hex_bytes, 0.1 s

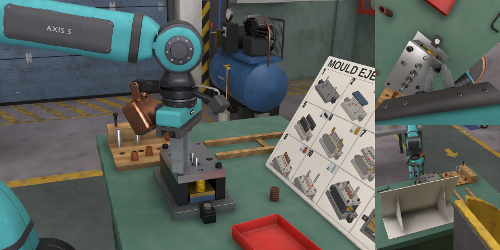R -15 328 699, 1 100 0, -37 0 -93, 21. Camera 431, 0 34 94, 100 1 0

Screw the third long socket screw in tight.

80480280680680EA8EFFF
